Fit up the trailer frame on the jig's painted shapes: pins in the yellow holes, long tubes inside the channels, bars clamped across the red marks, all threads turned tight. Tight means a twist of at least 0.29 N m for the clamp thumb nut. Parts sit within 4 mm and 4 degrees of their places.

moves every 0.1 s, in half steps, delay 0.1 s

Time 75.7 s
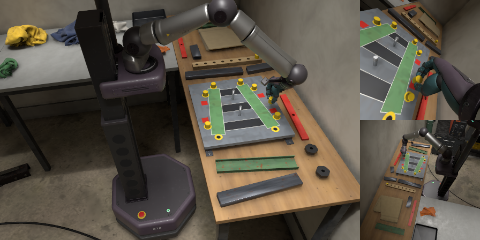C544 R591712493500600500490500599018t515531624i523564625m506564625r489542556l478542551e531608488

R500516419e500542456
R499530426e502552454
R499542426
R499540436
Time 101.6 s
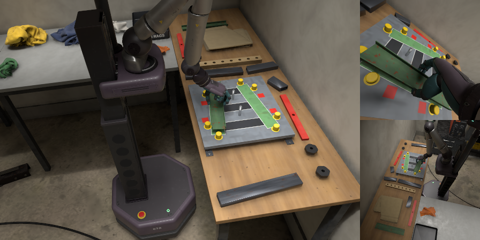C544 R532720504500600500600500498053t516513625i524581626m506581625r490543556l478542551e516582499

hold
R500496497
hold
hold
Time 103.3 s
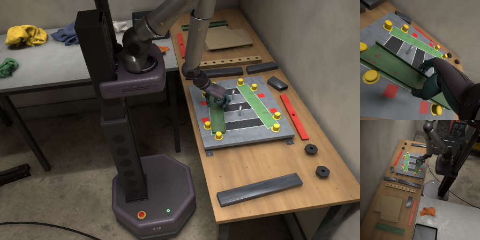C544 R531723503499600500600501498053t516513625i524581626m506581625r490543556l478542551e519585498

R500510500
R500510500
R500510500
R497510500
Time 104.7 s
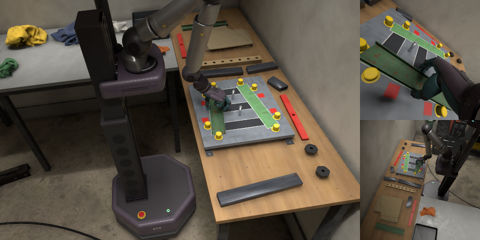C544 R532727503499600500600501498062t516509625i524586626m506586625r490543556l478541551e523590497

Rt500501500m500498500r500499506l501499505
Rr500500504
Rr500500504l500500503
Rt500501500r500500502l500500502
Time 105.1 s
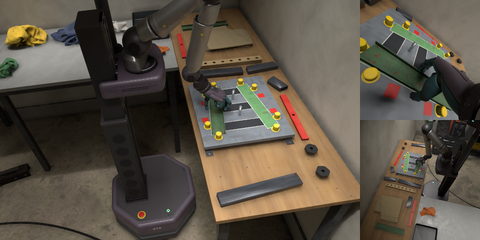C544 R532728503499600500600501498069t515504624i524588626m506588625r490541563l478540556e523590497

Rr500500502
R498498499r500500502
Rl501500501
R498492499
R497482497
R502466486500506500500t500503500m500499500l500499501
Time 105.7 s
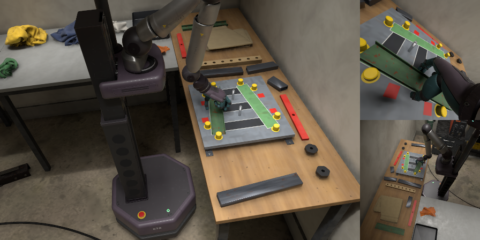C544 R532727503499600500600501498068t515505624i524588626m506588625r490541566l479540559e523590497

R509450461500514500500t500508500i500498500m500496499r500500498l500500499
R517448430500526500500t500503500i500500499m500499500r500500499l500499500
R525460401500536500500t499499500i500499500
R530476389500540500500r500500501l500500501
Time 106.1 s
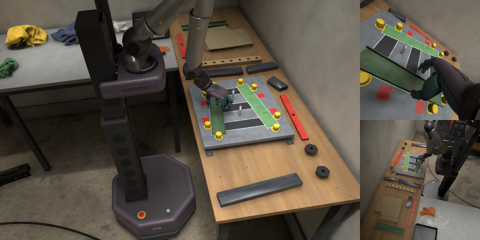C544 R533720498499600500600501491061t516510624i524587626m506585625r490540565l479539559e515581496

R528488398500536500500m500501500
R524494413500530500500t500499500
R518496426500526500500
R518498426500526500500
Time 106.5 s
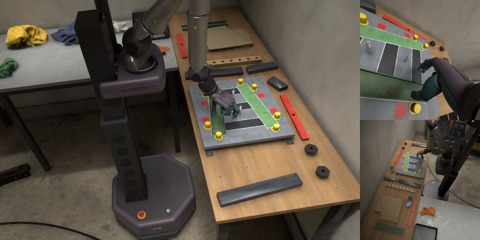C544 R538717481499600501595501469065t515507624i524587626m506587625r490540566l478539559e510578489

R521498419498530499500
R522500414498532499500
R521500419498530499500
R521502416500530500500
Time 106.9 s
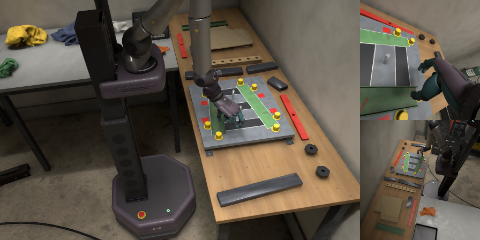C544 R542717467500600501589501453065t515507624i524587626m506587625r490540566l478539560e510578486

R524504403500536500500
R530510387500542500500
R534514375498546499500
R535518371498548499500
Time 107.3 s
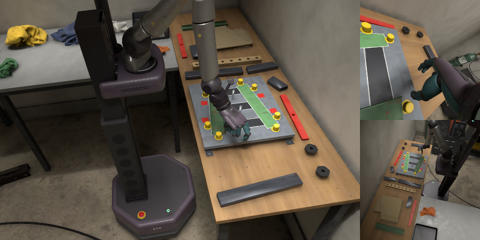C544 R547718450499600501577501436065t515507624i524587626m506587625r490540566l478539560e511581482

R535522368497548500500
R535524368497548500500
R535524368497548500500
R536522373498546499500
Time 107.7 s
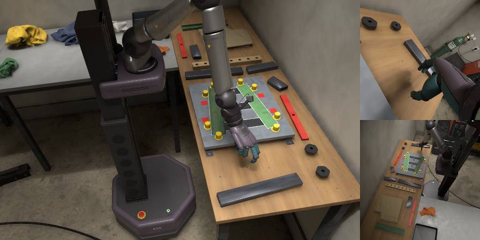C544 R553722427500600501555501417065t515507624i524587626m506587625r490540566l478539560e519590481

R533520379498544499500
R528516398498538499500
R520512426497528500500
R513506456497518500500
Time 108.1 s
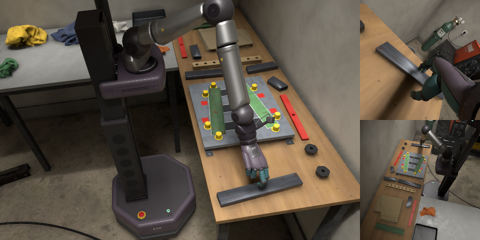C544 R559726406500600501531501405065t515507624i524587626m506587625r490540566l478539560e528605483

R505502478
R501500493
hold
hold
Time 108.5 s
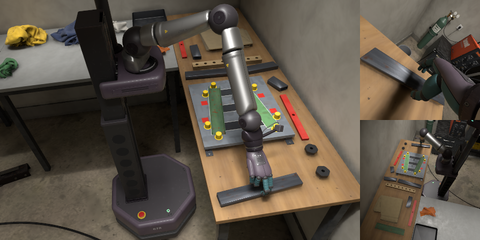C544 R561727400500600500524500403065t515507624i524587626m506587625r490540566l478539560e532612484

hold
hold
hold
R496498502
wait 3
R501506496
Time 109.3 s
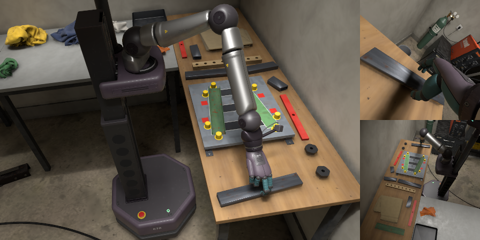C544 R561727400500600500524500403065t515507624i524587626m506587625r490540566l478539560e532612485

R504514493501500498500
R504532493
R501542496
R500542500
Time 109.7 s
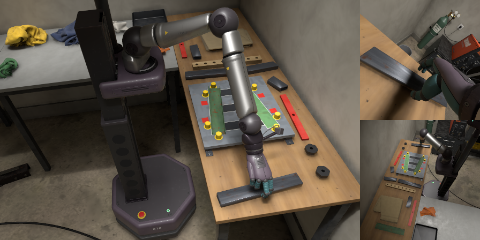C544 R562731399500600500524500403065t515507624i524587626m506587625r490540566l478539560e532614483

R499534502
R497520503500500500500
hold
hold
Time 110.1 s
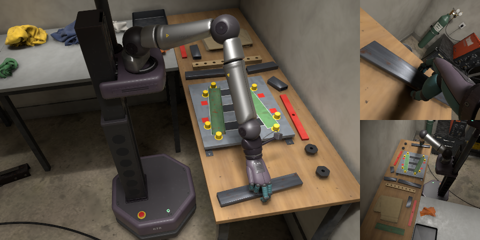C544 R562737399500600501524500403065t515507624i524587626m506587625r490540566l478539560e533620482

Rt500506500i500495500m500494500
Rt500512500i500489500m500488500
Rt500512500i500489500m500488500
Rt500511500i500489500m500488500
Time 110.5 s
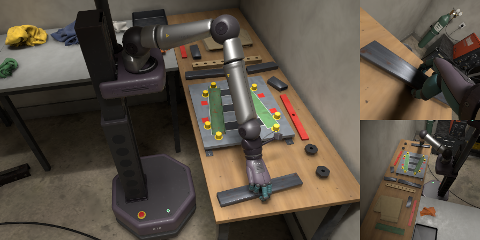C544 R562737399500600501524500403055t515512624i524582626m506582625r490540566l478539560e533620482

Rt500499500i500499500m500499500
Rt501516497i499492498m499492497r500500498l500500499
Rt503533491i498484496m499484494r500500497l501500497
Rt504544484i498477494m499478492
Rr500500497
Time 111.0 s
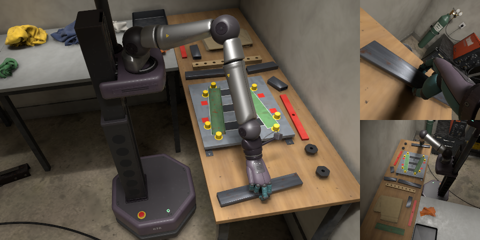C544 R562737399500600501524500403045t515517624i524577625m506578625r490541565l478539558e533620482

Rt504544484i498475494m499476492r500500497l501500498
Rt504543484l501500498
Rr500500497l500500498
Rl500500498
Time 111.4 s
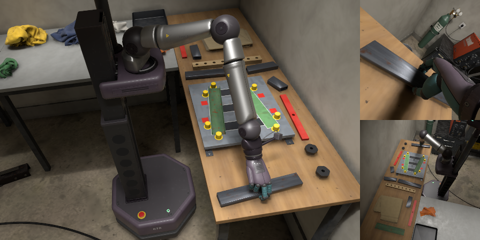C544 R562737399500600501524501403044t515518624i524577625m506577625r490540561l479539555e533620482

hold
Rr500501497l500501498
R497496500
R499492502
R499488502r499501499l500501499
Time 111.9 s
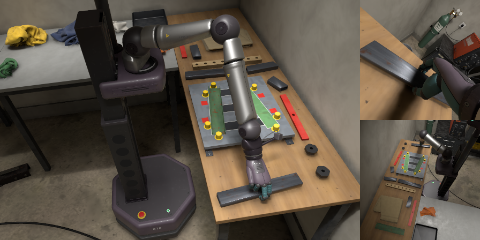C544 R562737399500600501524501403044t515518624i524577625m506577625r490541557l479540552e533620481

R499484502
R497476500
R497470500t504544483r500501499l500501499
R499462502
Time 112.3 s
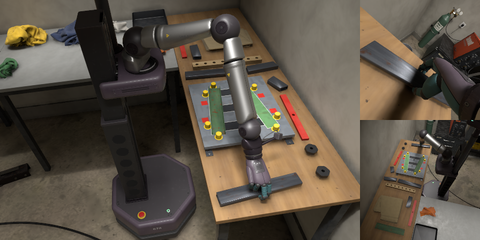C544 R562736399500600501524501403044t515517625i524577625m506577626r490542557l478541552e533619482

R498458506498498499500
R494446523497492500500
R488440542497484500500
R479438571497474497500
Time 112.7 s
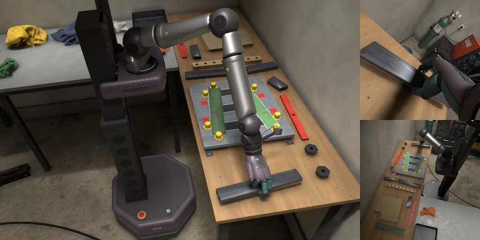C544 R561730401500600500526500403044t515517625i524577625m506577626r490542556l478542551e532614483

R470442595497466497500
R465444614497460497500
R465442622497458497500
R464442627497456497500
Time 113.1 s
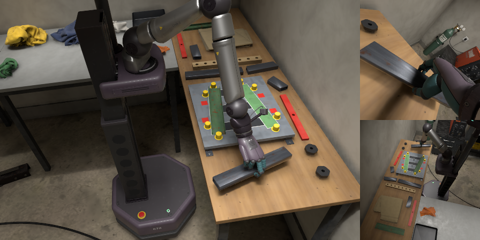C544 R556722417501600498545498411044t515517625i524577626m506577626r490542556l478542551e524597483

R464440627497454497500
R462442627497454497500
R463442625498456496500
R465448620498458496500
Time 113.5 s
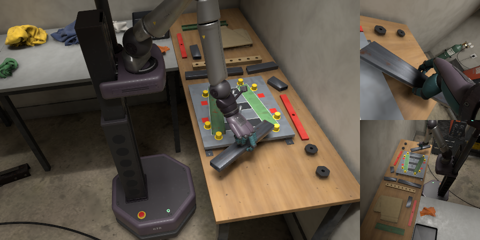C544 R550714439503600496567495426044t515517625i524576625m506577626r490542556l478542551e513582484

R468452606498462496500
R472464589500468497500
R478472573500474497500
R481482563501478498500
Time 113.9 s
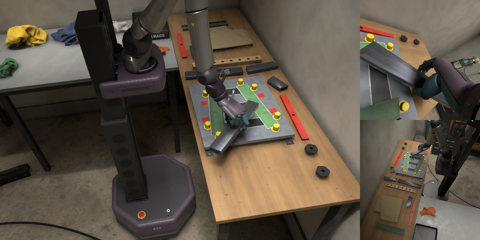C544 R545707457506600496581493443044t515517625i524576625m506577626r490542556l478542551e504573488

R482488558498480499500
R481490557498480499500
R481490557498480499500
R481490557500480497500
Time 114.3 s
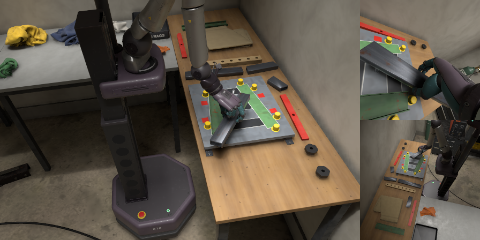C544 R542707467507600496588491453044t515517625i524576626m506576626r490542556l478542551e503571490

R481490557500480497500
R480492559501480498500
R482490558501478498500
R481490557500478497500
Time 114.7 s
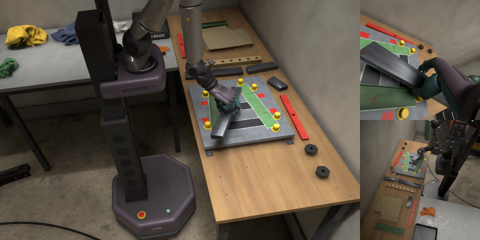C544 R540707477509600496593490464044t515517625i524576625m506576626r490542556l478542551e502571492

R481490557500480497500
R481496557500480497500
R481502557501480498500
R479518563500478497500
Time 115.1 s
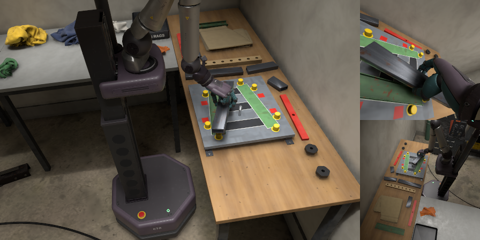C544 R537707487511599497596489476044t515517625i524576626m506576626r490542556l478542551e503571494

R476530569500476497500
R476538569500474497500
R479536563500478497500
R483526546501484498500
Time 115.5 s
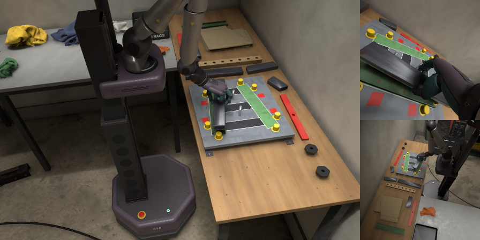C544 R534714498512599499599488490044t515517625i524576625m506576626r490542556l478542551e512578496

R487514531501488498500
R493502515
hold
hold
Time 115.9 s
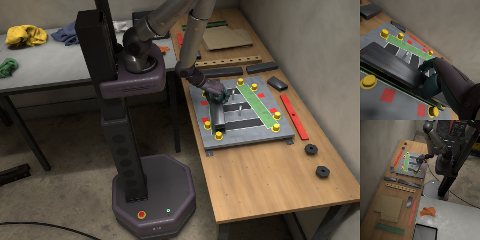C544 R532718504513599500599487497044t514517625i524576625m506576626r490542556l478542551e519586498

hold
hold
hold
hold
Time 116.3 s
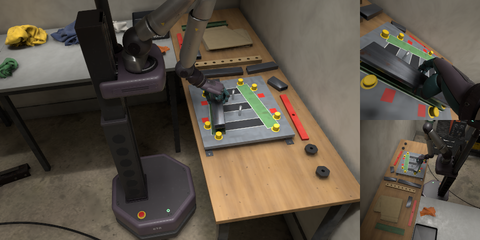C544 R532718504513599500599487497044t514517625i524576626m506576626r490542556l478542551e520586498

R497492497
hold
hold
R498490499
hold
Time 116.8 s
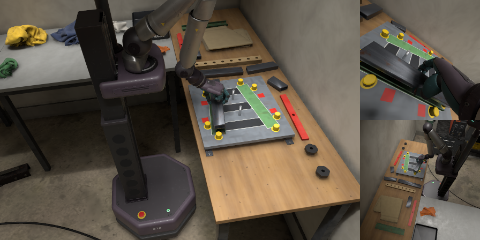C544 R532718504513599500599487497044t514517625i524576625m506576626r490542556l478542551e520586498

hold
hold
R497492500
R498494499
R498496499
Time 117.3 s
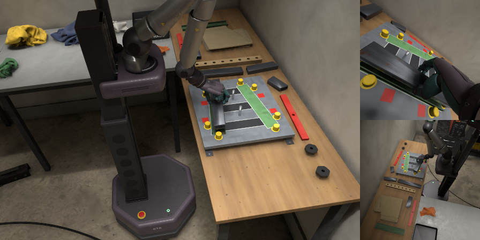C544 R532718504513599500599487497044t514517625i524576625m506576626r490542556l478542551e520586498

R498498499
R497500500
R497502500t506545482i497476494m500477492r500501500
R497504500
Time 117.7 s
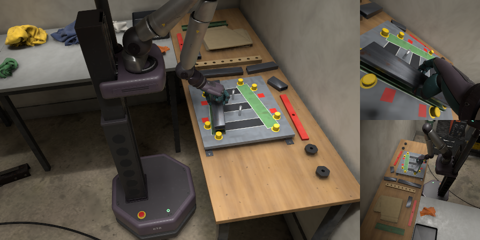C544 R532720504513599500599487497044t514517625i524576626m506576626r490542556l478542551e521588498

R496506499
R497502497
R498498499
hold
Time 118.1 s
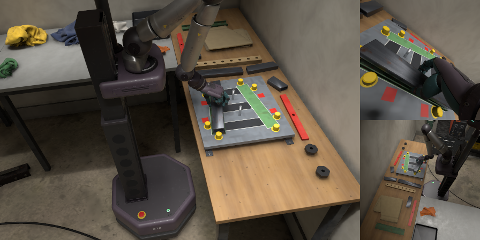C544 R532722504513599500599487497044t516517625i523576626m506576626r490543556l478542551e523591497

Rt503544483
hold
hold
R496490499
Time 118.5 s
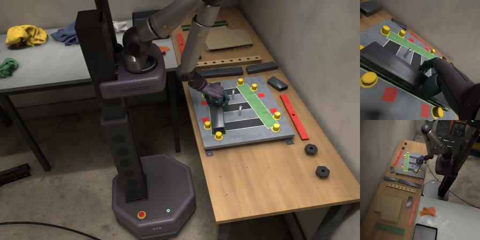C544 R532722504513599500599487497044t516517625i523576626m506576626r490543556l478542551e524591497

R493492499497500500500i498477494m500478492
R490492499
R488492498
R490492499
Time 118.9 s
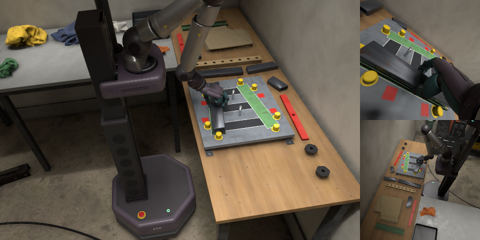C544 R532722504513599499599487497044t515517625i524576626m508576626r490543556l478542551e524592498

R491492498
R494492500500500503500t503543484i497478494m498479492
R497492500500500500500
Rt507542484i497476494m497475491
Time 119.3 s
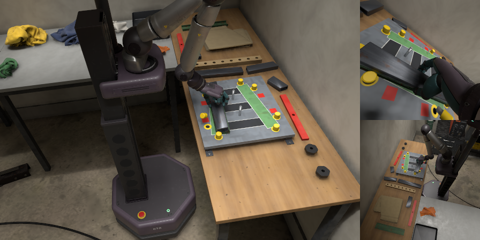C544 R531722504513599499599487497044t513518624i524577626m508578626r490543556l478542551e524592498

hold
hold
R498490499
hold
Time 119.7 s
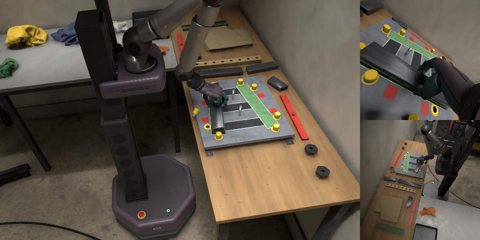C544 R531722503513599498599487497044t515517624i523577626m507577626r490543556l478542551e524592498

hold
R498490499503500500500t504544483
R498488499
R497488497506498500500
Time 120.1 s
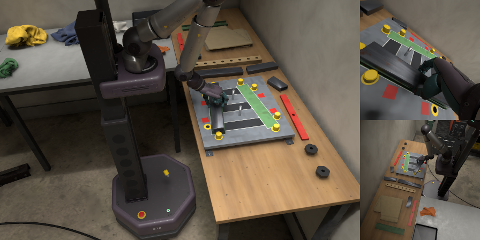C544 R531722503513599499599487497044t515518624i523577626m507577626r490543556l478542551e524592498

R493488499
R490490499
R493490499500500500500
R496490499499500504500
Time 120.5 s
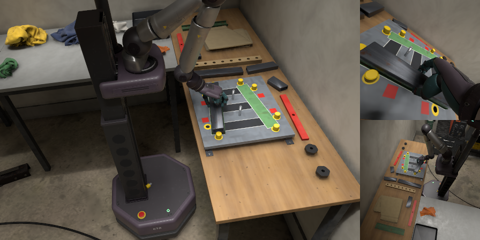C544 R530722503513599501599487497044t515518624i523577626m506577626r490543556l478542551e524592496

R497490500499500507500
R500492500501500511500
R501492498501500511500t503544483
R501492498500500513500
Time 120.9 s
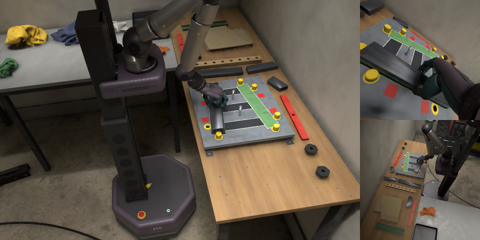C544 R530722503508600501600492497044t515518624i523577626m506577626r490543556l478542551e523590497

R501492498500500513500
R500494500501500511500
R500496500
R497496500
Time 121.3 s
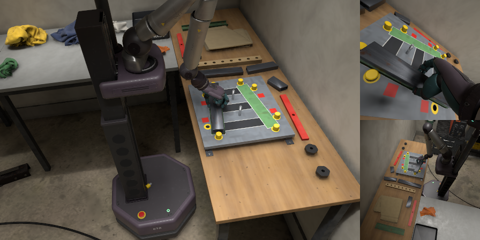C544 R531723503501600501600499497044t514518624i523577626m506577626r490543556l478542551e520586498

R497496500
R497496500
hold
hold
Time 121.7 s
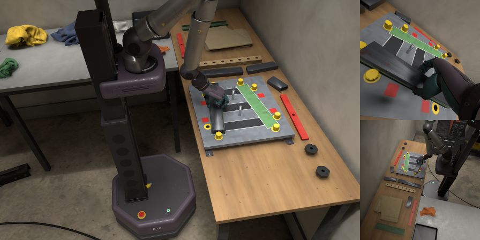C544 R531724503501600501600499497044t514518624i523577626m506577626r490543556l478542551e520587498

R498490499t502544483
hold
hold
hold
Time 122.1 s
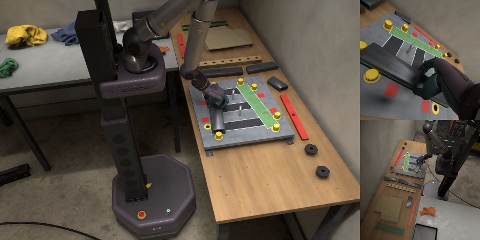C544 R531724503501600501600499497044t513518624i523577626m506577626r490543556l478542551e520587498

hold
R497500500t501526493i499486497m500487496
Rt500502500i500499500m500499500
R497500500t500498500i500502500m500502500
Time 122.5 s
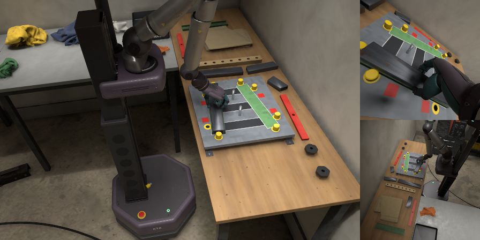C544 R531724503501600501600499497045t514517624i523577626m507577625r490543556l478542551e520587497

Rt500497500i500504500m500504501
Rt501490499i500509500m500509500r500499502l500499501
Rt501490499i500511499m500511499r500498503l500498504
Rt501494500i500505500m500506500r500496505l501497504
